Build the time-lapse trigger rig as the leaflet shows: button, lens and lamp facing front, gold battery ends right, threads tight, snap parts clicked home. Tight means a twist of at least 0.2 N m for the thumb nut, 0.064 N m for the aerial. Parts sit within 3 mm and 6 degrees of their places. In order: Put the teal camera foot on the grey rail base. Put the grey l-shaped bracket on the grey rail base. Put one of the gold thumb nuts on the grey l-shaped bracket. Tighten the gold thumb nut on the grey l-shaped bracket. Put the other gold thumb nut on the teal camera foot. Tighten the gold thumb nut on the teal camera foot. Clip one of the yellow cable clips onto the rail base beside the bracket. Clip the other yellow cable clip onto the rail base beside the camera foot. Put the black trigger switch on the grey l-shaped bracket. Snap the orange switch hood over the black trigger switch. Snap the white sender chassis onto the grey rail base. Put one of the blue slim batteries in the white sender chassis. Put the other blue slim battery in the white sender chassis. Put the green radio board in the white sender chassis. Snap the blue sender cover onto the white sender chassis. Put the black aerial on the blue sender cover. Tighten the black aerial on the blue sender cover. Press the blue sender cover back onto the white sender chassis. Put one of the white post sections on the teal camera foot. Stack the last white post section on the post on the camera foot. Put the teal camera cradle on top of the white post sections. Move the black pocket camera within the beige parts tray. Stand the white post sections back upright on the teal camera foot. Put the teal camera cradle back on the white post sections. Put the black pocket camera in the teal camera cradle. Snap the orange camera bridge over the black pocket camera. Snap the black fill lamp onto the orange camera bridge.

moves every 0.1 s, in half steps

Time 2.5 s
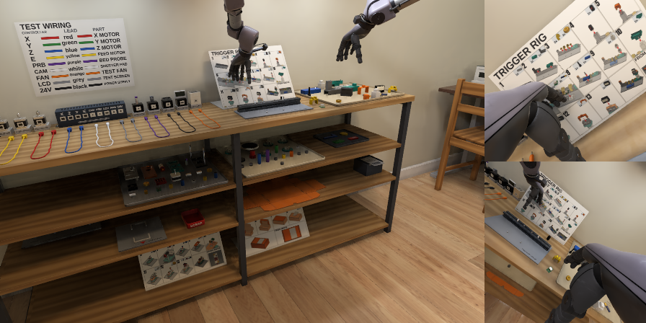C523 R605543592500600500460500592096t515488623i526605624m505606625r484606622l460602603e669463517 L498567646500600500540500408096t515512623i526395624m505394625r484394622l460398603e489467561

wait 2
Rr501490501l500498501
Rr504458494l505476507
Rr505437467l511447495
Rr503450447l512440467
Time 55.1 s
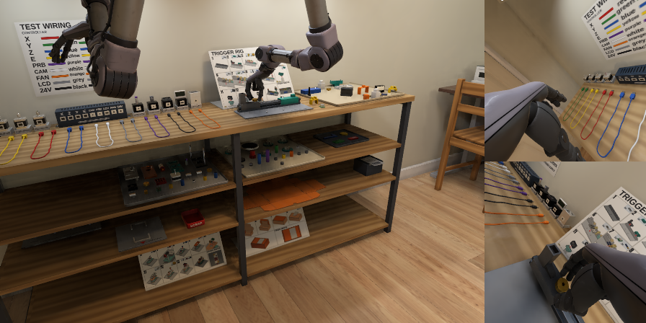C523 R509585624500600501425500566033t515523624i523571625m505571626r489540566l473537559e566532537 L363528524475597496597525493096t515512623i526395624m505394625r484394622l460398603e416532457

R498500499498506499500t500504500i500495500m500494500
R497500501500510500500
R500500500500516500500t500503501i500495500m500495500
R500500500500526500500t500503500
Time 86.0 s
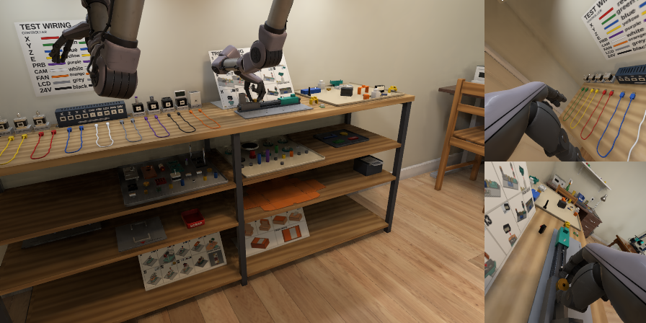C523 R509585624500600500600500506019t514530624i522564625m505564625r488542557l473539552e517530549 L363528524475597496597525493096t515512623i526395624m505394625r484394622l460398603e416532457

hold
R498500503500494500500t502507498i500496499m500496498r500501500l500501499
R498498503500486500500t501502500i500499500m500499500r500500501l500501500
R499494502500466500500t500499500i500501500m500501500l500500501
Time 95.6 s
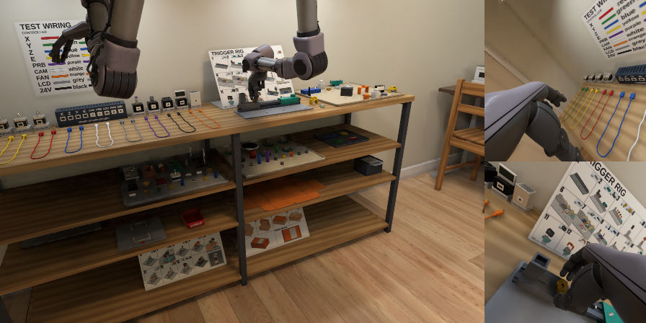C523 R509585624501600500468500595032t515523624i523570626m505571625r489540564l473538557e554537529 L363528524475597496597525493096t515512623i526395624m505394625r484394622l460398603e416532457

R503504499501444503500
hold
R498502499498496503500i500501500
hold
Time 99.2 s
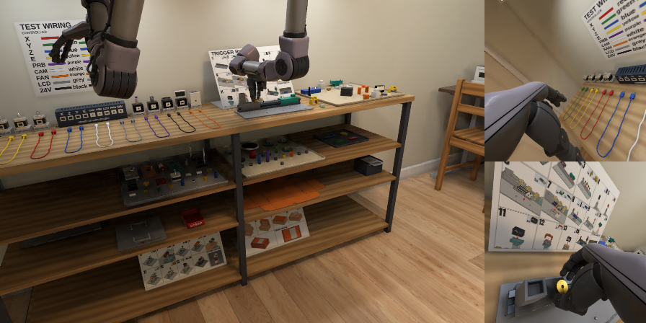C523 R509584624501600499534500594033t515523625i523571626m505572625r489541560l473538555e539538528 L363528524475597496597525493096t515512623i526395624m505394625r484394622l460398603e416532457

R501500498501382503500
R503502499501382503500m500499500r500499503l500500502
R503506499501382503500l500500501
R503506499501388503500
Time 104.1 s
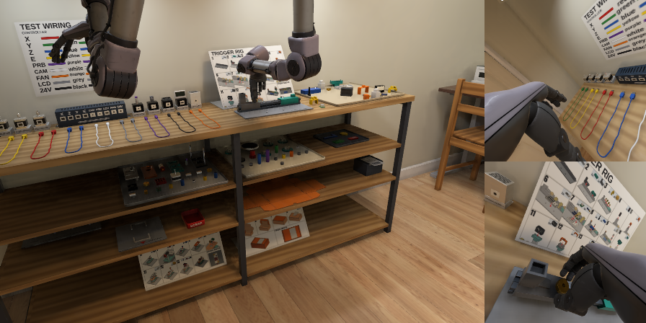C523 R509585624500600500499500600032t515523624i523570625m505571625r489540566l473537559e546538527 L363528524475597496597525493096t515512623i526395624m505394625r484394622l460398603e416532457

R500500500500504500500t500504500i499494500m500495500
R499500502500508500500t500504500m500495500
R499500502500514500500t500504500i500496500m500495500
R500500500500520500500t500504500
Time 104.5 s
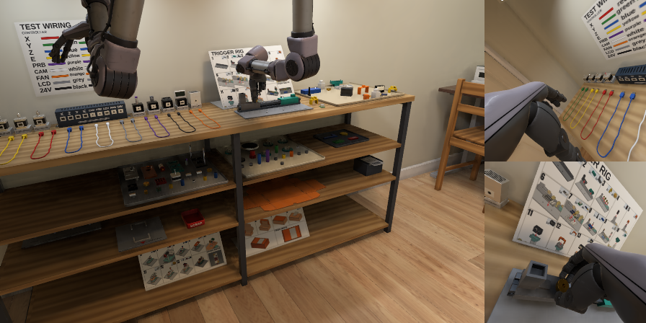C523 R509585624500600500504500600023t515527624i522565626m505565625r489540566l473537560e545538527 L363528524475597496597525493096t515512623i526395624m505394625r484394622l460398603e416532457

R500500500500530500500t501501500m500499500
R499502502500546500500t501505499i500496499m500498499r500500498l500501499
R499502502500568500500t502509497i500494498m500496498r500500497l500500497
R499500502498582499500t501510497m500495498r500500497
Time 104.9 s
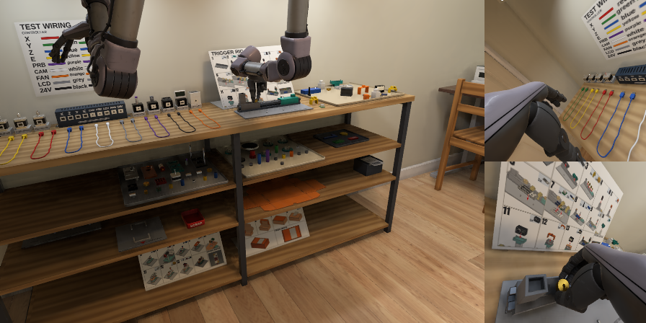C523 R509585624499600500537500593020t515529624i522563625m505564625r489540564l473538558e537538528 L363528524475597496597525493096t515512623i526395624m505394625r484394622l460398603e416532457

R499500502498588499500t501511497i499494498m500494498r500500497l500500498
R499500502499588497500r500500497l500500498
R499500502499588497500t502510498r500500497l500500498
R499500502500590500500r500500497l500500498
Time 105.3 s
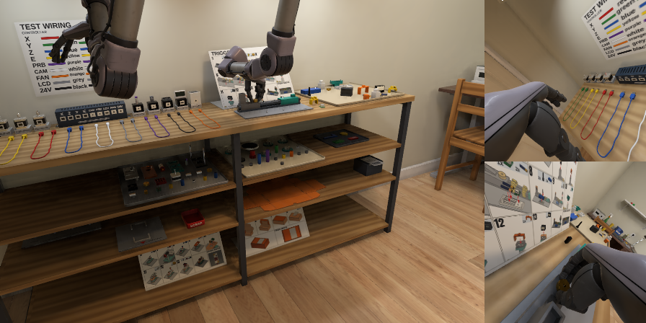C523 R509585625500600500586500551019t513530624i522562625m505564625r489540561l473537555e523535538 L363528525475597496597525493096t515512623i526395624m505394625r484394622l460398603e416532457

R502500501500588500500t504510498r500501497l500500498
R500498500498570499500
R500498500498534499500m500493498r500501498l500501498
hold
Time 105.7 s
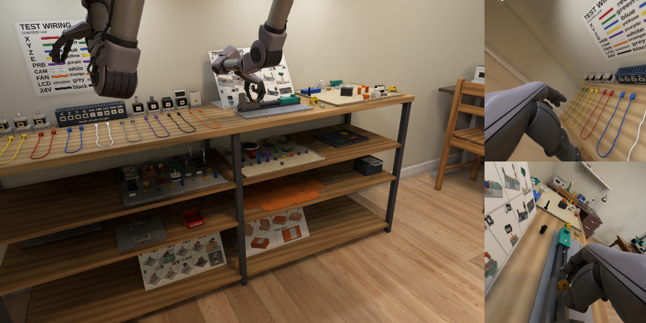C523 R509585625500600501600500507019t513530624i522562625m505564626r488541558l473538553e517530549 L363528525475597496597525493096t515512623i526395624m505394625r484394622l460398603e416532457

hold
Rt505510498r500501499l500501499
R498500499499498502500t502505499i500498500m500497499
R498498499500492500500t499500500i500501500m500499500r500500501l500500501
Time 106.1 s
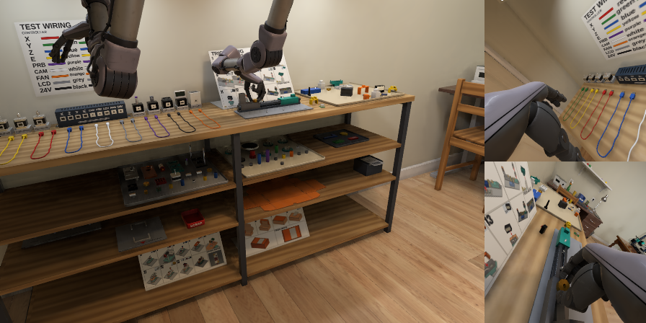C523 R509585625500600500600500507019t513529624i522562625m505564626r488542556l472539552e517530549 L363528525475597496597525493096t515512623i526395624m505394625r484394622l460398603e416532457

R498496499500478500500t500499500m500501500r500499501l500499501
R498494499500458500500t500499500
R498494499500432500500t500499500i500500499m500500499
R499496497500408500500t500499500i500501500m500501500
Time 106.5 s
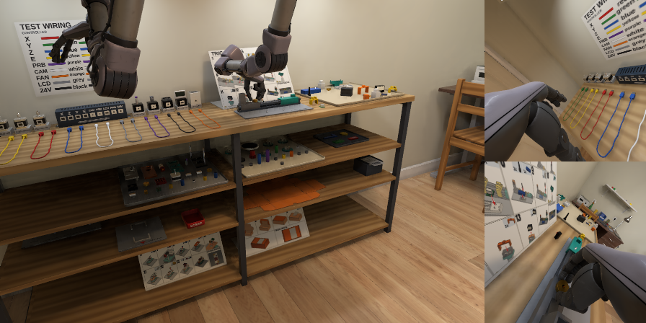C523 R508584625500600500589500545022t513528624i522564625m505566626r488541557l473538553e521533542 L363528525475597496597525493096t515512623i526395624m505394625r484394622l460398603e416532457

R499500497500394500500t500495500i500505500m500505499
R502504497502386501500t501495500i501506500m500506499r500499504l500500503
R504504498502388501500m500503499r500499506l500499505
R503506499502388501500t502499500i500502500r500499506l500499505
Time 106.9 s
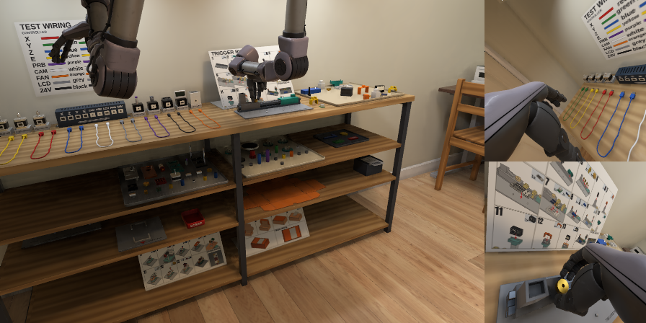C523 R509585624501600499528500596033t514523624i523570625m505571625r489540562l473537557e536538528 L363528524475597496597525493096t515512623i526395624m505394625r484394622l460398603e416532457

R500504500502412501500r500500505
R501502498502456501500l500500502
hold
hold
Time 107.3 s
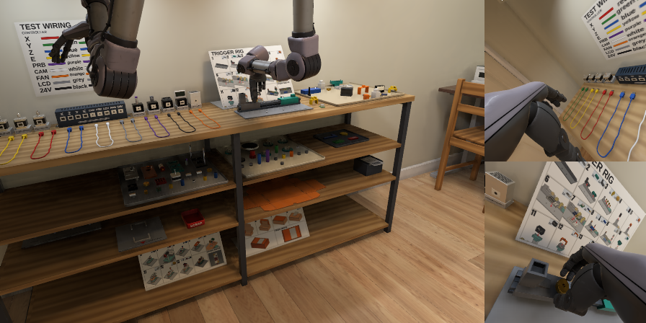C523 R509585624501600500498500600032t515523624i523570625m505571625r489540566l473537559e546538527 L363528524475597496597525493096t515512623i526395624m505394625r484394622l460398603e416532457

hold
hold
hold
R500502500
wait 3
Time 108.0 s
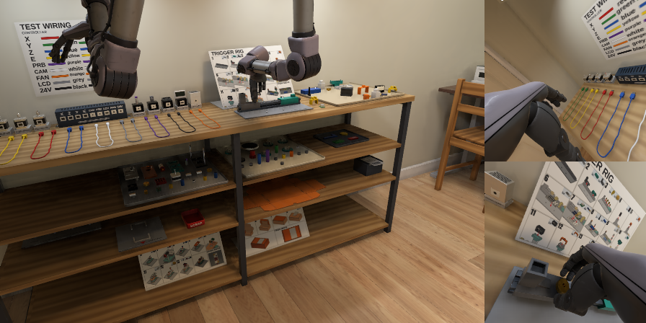C523 R509586624500600500499500600032t515523624i523570625m505571625r489540566l473537559e546538527 L363528524475597496597525493096t515512623i526395624m505394625r484394622l460398603e416532457

R500500500499502502500t500503500i500498500m500497500
R500500500499506502500t500505500i500497500m500496500
R500500500500512500500i500497500m500496500
R500500500500516500500t500504500i500497500m500496500
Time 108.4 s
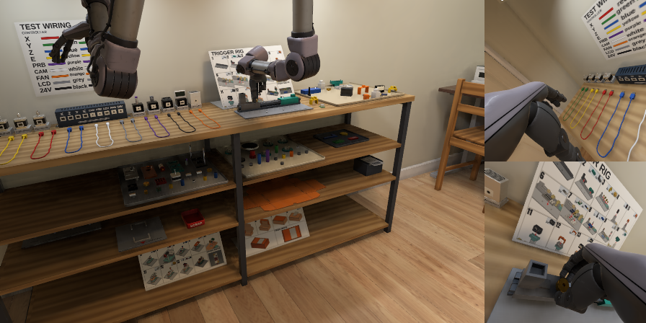C523 R509586624500600500505500600025t515528624i522567625m505567625r489540566l473537559e545538527 L363528524475597496597525493096t515512623i526395624m505394625r484394622l460398603e416532457

R499500502500524500500t500504500i500497500m500496500
R501498503501536498500t500503500i500497500
R499500502500558500500t500501499i500501500m500500499
R499500502500578500500t501506498i500499500m500499499r500500499l500500499
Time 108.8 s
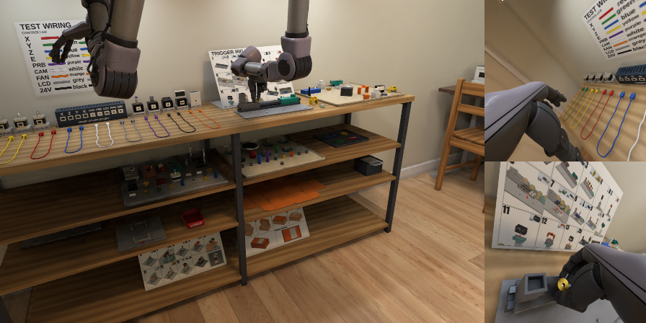C523 R509586624499600500537500593022t514528624i522566625m505565625r489540566l473537559e539538527 L363528524475597496597525493096t515512623i526395624m505394625r484394622l460398603e416532457

R498500503500588500500t502510497i500497499m500497498r500500497l500500497
R498498503499590497500t502511497m500496499
R498498503499588497500r500500497l500500497
R500498504498586499500m500496499r500500497l500500498
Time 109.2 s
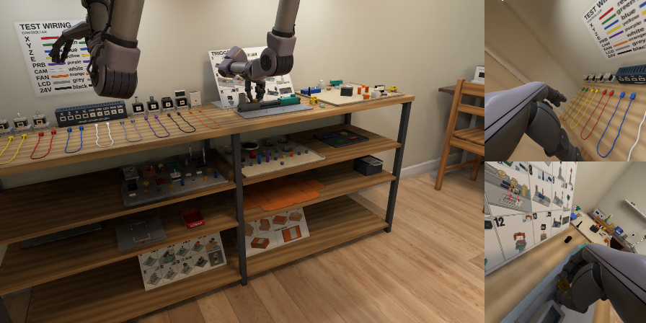C523 R509586624500600500586500551019t513531623i522565625m505565625r489540562l473537556e525535536 L363528524475597496597525493096t515512623i526395624m505394625r484394622l460398603e416532457

R500500504500588500500i500497499m500495498l500500498
R501498503499582497500t505509498r500500497l500501498
R501498503498554499500l500501498
R501498503498522499500r500501497l500501498
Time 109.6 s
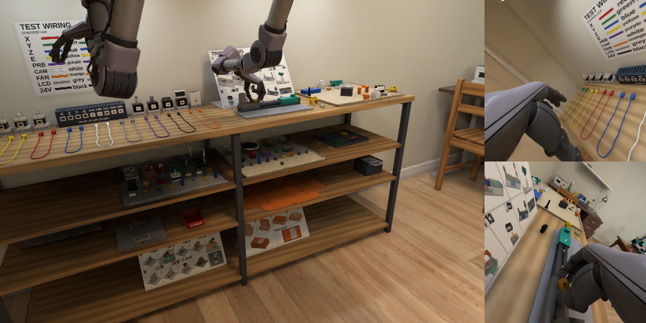C523 R509586625500600500600500507019t513531623i522564624m505565625r489540559l473538553e517530548 L363528525475597496597525493096t515512623i526395624m505394625r484394622l460398603e416532457

hold
hold
Rm500494498r500501499l500501499
hold
R501498503
Rt504509498r500501499l500501499
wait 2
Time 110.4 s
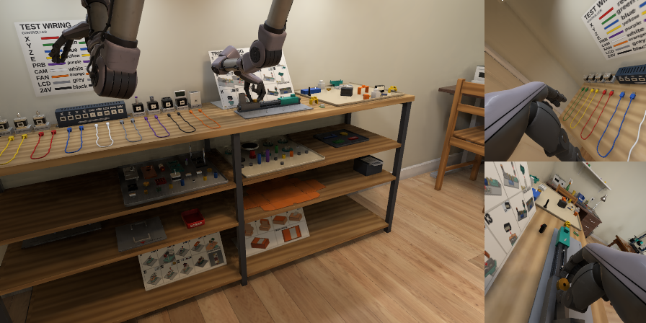C523 R509586625500600500600500506019t514531624i522564624m505565625r488543556l472540551e517530549 L363528524475597496597525493096t515512623i526395624m505394625r484394622l460398603e416532457

R501496503500494500500t502504499i500499500m500497499
R501496503500486500500t499500500i500501500m500499500
R501492503502468501500t500499500m500501500r500499501
R499490502502446501500i500501500
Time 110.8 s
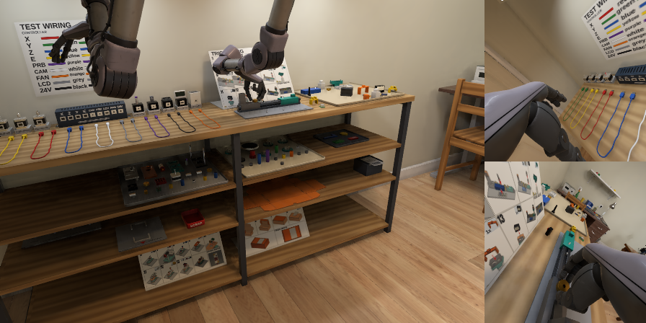C523 R509584625500600500597500524022t513529624i522565624m505566625r488542556l472540551e518531546 L363528525475597496597525493096t515512623i526395624m505394625r484394622l460398603e416532457

R499496497500418500500t501500500i500501500m500501500
R500500496500398500500t500499500i500502500
R503502495500386500500t500496500i500503500m500503500r500500501l500499501
R502500497502386501500i500502500
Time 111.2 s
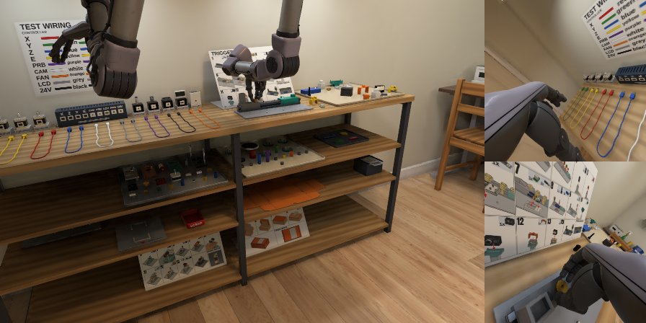C523 R509584625500600499564501577025t514528624i522567624m505567625r488542557l472540551e530537532 L363528524475597496597525493096t515512623i526395624m505394625r484394622l460398603e416532457

R501500498502384501500
R501500498502384501500t501498500i500501500m500501500r500499503l500499503
R503502499501386503500m500501500r500499505l500499505
R504504498501384503500i500502500m500501500r500499506l500498505
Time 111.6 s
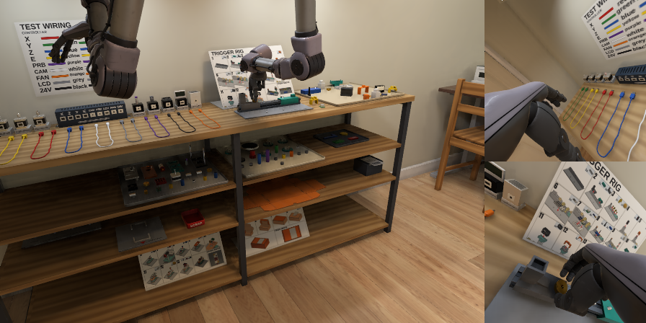C523 R509584624501600500474500597030t514524624i522569625m505570625r489541561l473538555e549537528 L363528524475597496597525493096t515512623i526395624m505394625r484394622l460398603e416532457

R504506498499384502500t501499501i500502501r500499505l500499505
R501506498499394502500
R499502502500432504500r500500502
hold
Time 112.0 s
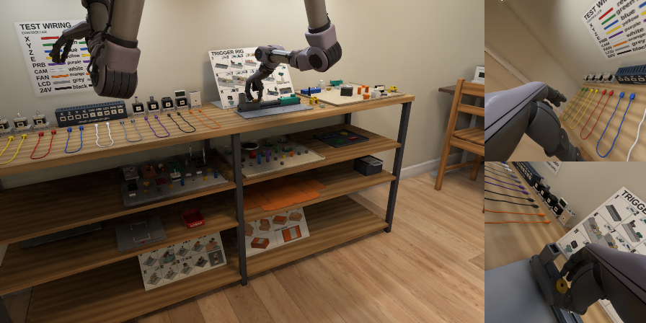C523 R509585624501600501423500564032t515523625i523571626m505570625r489540565l473537559e565532538 L363528525475597496597525493096t515512623i526395624m505394625r484394622l460398603e416532457

hold
R501500498
Rt500503500i500498500m500499500
Rt500506500i499494500m500495500
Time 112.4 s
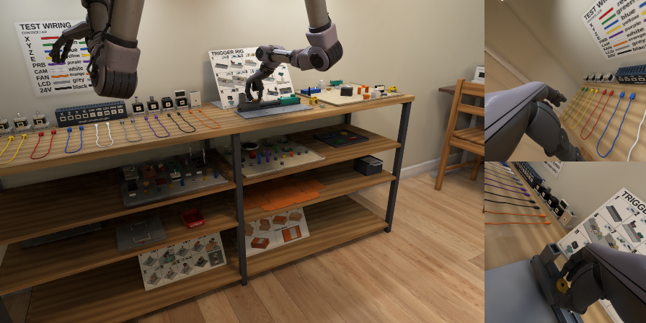C523 R509585624500600500423500564030t515525625i523570626m505570625r489540566l473538559e566532538 L363528524475597496597525493096t515512623i526395624m505394625r484394622l460398603e416532457

Rt500506500i499491500m500492501
Rt500506500i499494500m500495500
Rt500500499i499494500m500495500
Rt500508497i500495498m500496498
Rt502524492i499487496m500489496r500500498l500500498
Rt504536485i499482493m500484492r500500497
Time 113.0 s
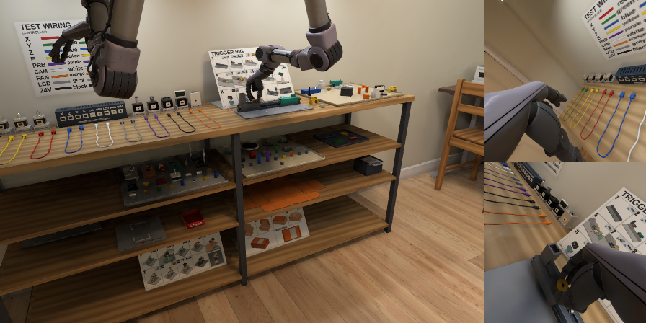C523 R509585624500600500423500564019t515529624i522563626m505562625r489540565l473538559e566532538 L363528524475597496597525493096t515512623i526395624m505394625r484394622l460398603e416532457

Rt505539482i498479492m500483491l500500497
R500502500t504537483r500500497
Rt504535484i498480492m500484492r500500497l500500498
R500502500500508500500t504533485i499482493m500485493l500500498
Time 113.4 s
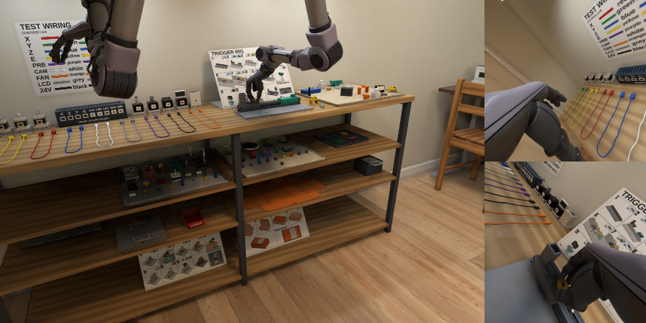C523 R509585624500600500424500564017t515530624i522563626m505562625r489540561l473538555e566532538 L363528524475597496597525493096t515512623i526395624m505394625r484394622l460398603e416532457

R500502500500520500500t503531487i499483494m500486494r500501497l500500498
R500502500500536500500t503529488i499484494m500487494l500501498
R500502500498548499500t504527490i499485495m500488495r500501497l500501498
R500502500498554499500t505525491i499486495l500501498
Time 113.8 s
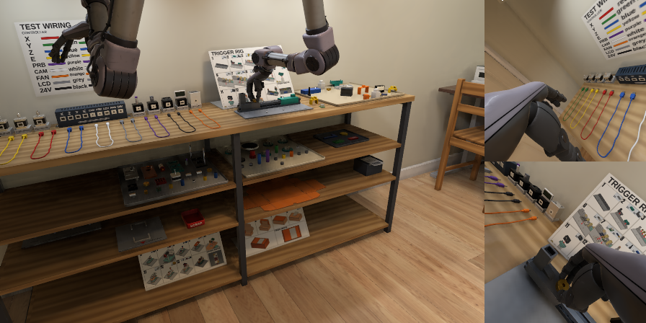C523 R509585624499600500440500580017t512531624i522562625m505563625r488541558l473538553e562534534 L363528524475597496597525493096t515512623i526395624m505394625r484394622l460398603e416532457

R502502501501556498500i499487495m500488495r500501498
R502502501501558498500t507524492l500501499
R500502500501558498500t508523492i499488496m500489495r500501499
R502502501499558497500
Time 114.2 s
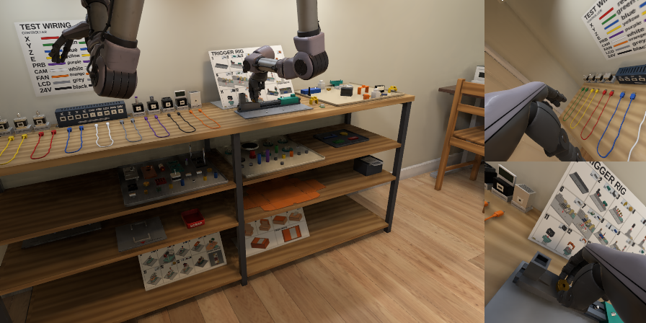C523 R509585624500600500482500598017t511530624i522562625m505563625r488543556l472539551e552537528 L363528524475597496597525493096t515512623i526395624m505394625r484394622l460398603e416532457

R502502501498554499500t509525491m500488495l500501499
R502502501500534500500t509526490i499487495m500487494
R503500499501514498500t510527490
hold
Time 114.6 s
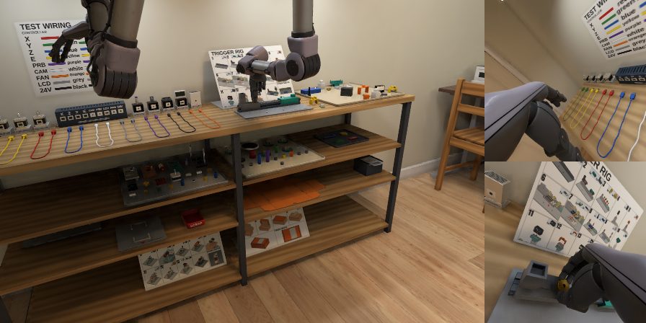C523 R508585624500600500502500600017t511530624i522561625m505563625r488543556l472540551e546538527 L363528525475597496597525493096t515512623i526395624m505394625r484394622l460398603e416532457

Rt511528489m500486494
Rt509522493i499490497m500489496
Rt503508498i500497499m500496499
Rt499500500i500501500m500501500
Rt500499500
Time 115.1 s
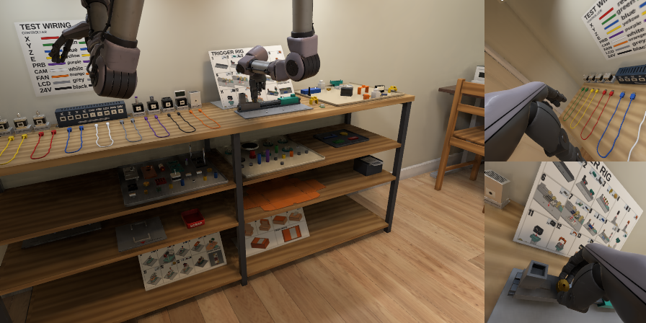C523 R509585624500600500502500600020t510529624i522563625m505565626r488543556l472540551e545538526 L363528525475597496597525493096t515512623i526395624m505394625r484394622l460398603e416532457

hold
Rt501499500i500500499m500501500
Rt500497500i500502500m500503500
Rt502493500i501506500m500507500r500499503l500499502
Rt503491500i501511500m500509500r500499505l501498505
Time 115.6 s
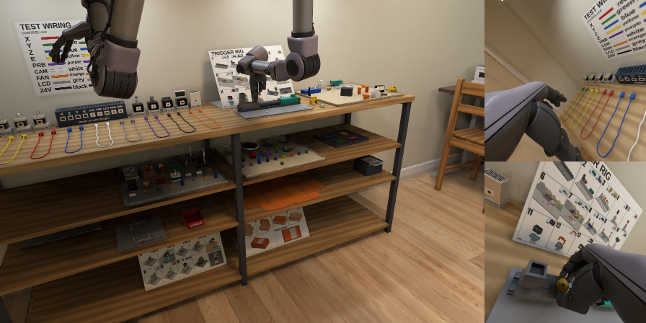C523 R509585624500600500503500600027t511525624i522567625m505568626r488542556l472540551e545538527 L363528525475597496597525493096t515512623i526395624m505394625r484394622l460398603e416532457

Ri501509500r500499505l501498506
Ri500505500r500499506l500498505
Rt501499500r500499505l500499504
Rr500499504
